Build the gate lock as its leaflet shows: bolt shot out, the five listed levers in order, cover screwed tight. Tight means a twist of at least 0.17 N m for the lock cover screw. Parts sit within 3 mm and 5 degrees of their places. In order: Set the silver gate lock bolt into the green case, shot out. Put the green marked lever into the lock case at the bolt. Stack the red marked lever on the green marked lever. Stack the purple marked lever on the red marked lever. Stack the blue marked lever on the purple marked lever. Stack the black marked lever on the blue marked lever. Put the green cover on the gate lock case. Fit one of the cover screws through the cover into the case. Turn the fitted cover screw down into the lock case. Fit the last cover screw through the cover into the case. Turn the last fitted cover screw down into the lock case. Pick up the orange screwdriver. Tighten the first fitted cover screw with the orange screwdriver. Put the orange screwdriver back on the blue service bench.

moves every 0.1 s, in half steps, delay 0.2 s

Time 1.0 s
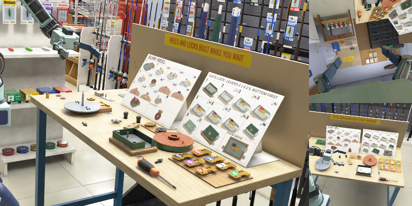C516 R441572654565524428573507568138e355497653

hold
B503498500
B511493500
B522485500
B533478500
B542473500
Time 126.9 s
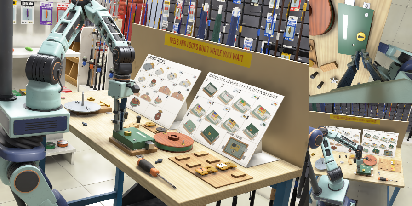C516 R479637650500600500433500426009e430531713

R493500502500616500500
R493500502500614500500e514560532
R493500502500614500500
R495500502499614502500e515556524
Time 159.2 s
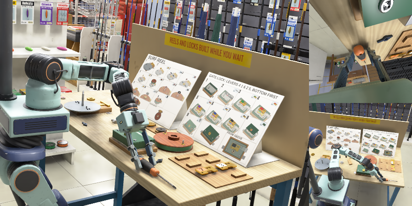C516 R508649593538577449580500560048e464599715

R500500500500500500460
R500500500500500500464
hold
hold
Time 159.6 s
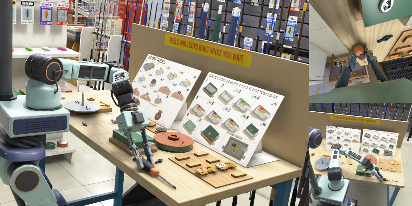C516 R508649593538577449580500560033e464599715

R500498500
R500488500
R500472500
R497452501499498502500e504472501
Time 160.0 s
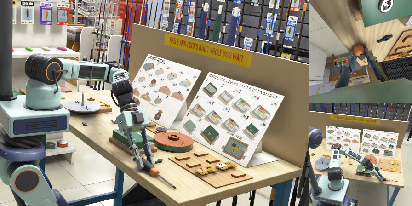C516 R508648593538578449580500560032e464598715

R495434507497492508500e501470504
R491432518491482518500
R486440529488472528500
R480446538486464535500
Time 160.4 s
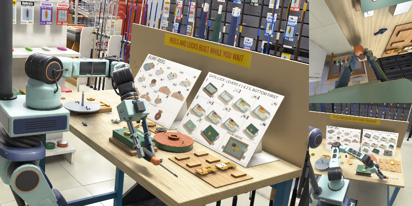C516 R507635595536579450575507565032e464591716

R478450543484460541500e472488520
R480450546483458543500e469490523
R478448545485456542500
R478446543486456540500
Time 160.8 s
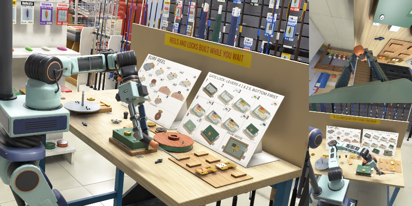C516 R502624604527582450548534581032e457587721

R478446543486454540500e468480518
R480448546486454540500
R477448547486454540500
R477452547486452540500
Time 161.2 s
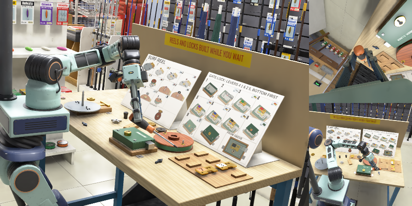C516 R497611615519584450500551586032e450582725

R479456548486452540500
R479460548486452540500e447488524
R477462547485452537500e444490521
R478466545485452537500e440492521
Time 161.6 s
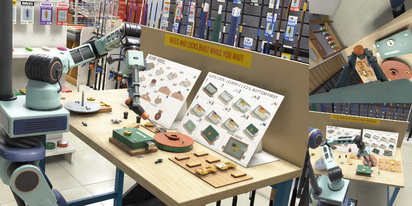C516 R492602624513584447460554574032e439577730

R479466548483452536500
R479470548483452536500
R477472547481452536500
R477474547481452536500
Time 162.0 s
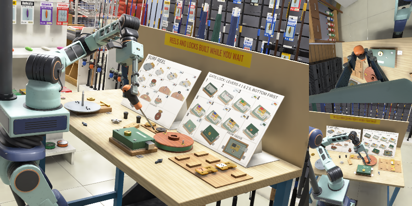C516 R487595634512580441424545547032e424575734

R477476547481454536500
R477480547479456537500
R478482545479458537500e429508503
R480488546479460535500e432512500
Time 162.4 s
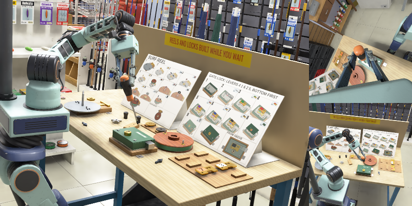C516 R482590644513574434404526510032e407575736

R482496538481464531500e440510496
R488510528486476523500
R493522514493488513500
R498524506
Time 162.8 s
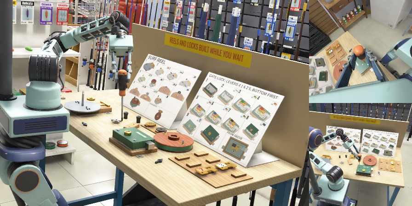C516 R478590652515567427402503482032e394578736

R499516502
R500510500
R500504500
hold
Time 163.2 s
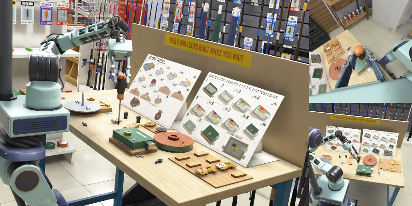C516 R478593653515567427402500480032e392580736

hold
R501510498500502500500
R501518496502504501500
R501516498
R500510500
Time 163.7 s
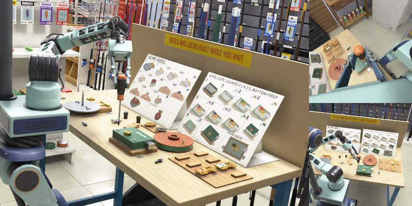C516 R478595653514567427402500481032e393581736

R500506500
R500506500
R500506500
R500508500
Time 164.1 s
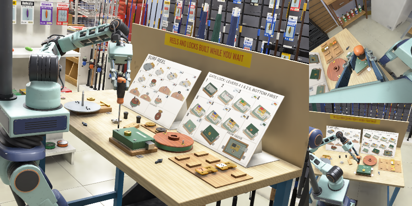C516 R478597653513568428402500482032e393581736

R500508500
R500508500
R499506502
hold
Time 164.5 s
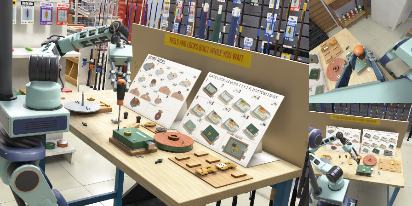C516 R478599653513567427402500482032e393582736

hold
hold
R503506499502516501500
R504506499502530501500
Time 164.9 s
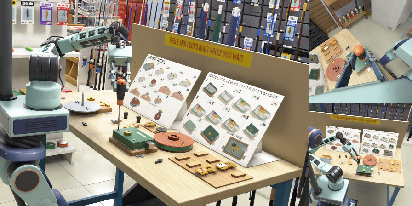C516 R478599653513567427401501483032e392583736

R506506500502534501500e570510506
R504506499502534501500
R503506499501534498500
R503506497501536498500
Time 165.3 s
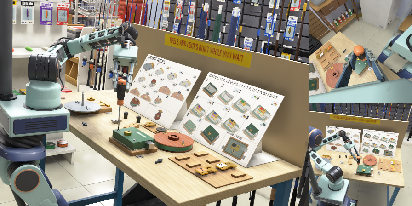C516 R479599653496567426400500505032e406584737

R503506497501538498500
R503506497500536500500
R503506497500526500500
R501506498501518498500
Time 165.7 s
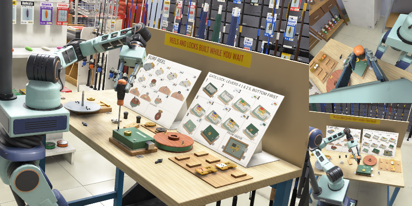C516 R480599653478567429405500530032e420583736

R501506498501516498500
R501506498501514498500
R500500500500496500500
hold
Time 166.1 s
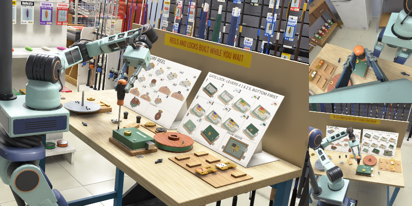C516 R480598653471567432408500540032e426583735

hold
hold
hold
R500492500
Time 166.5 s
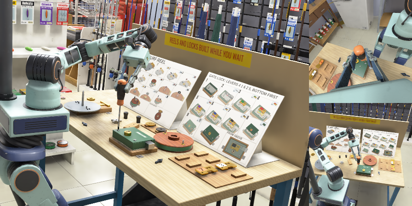C516 R480599653473567431407500536032e424583735

R500482500
R503470497
R508462490500496500500
R521468471500490500500
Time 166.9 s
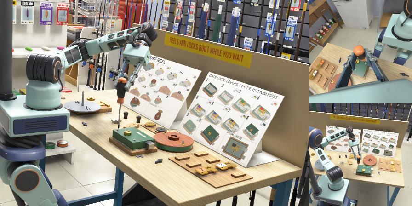C516 R480595652473567431407500536032e424580735

R535478449500482500500e522480493
R553490427500474500500
R560500419500470500500
R552510429498474499500
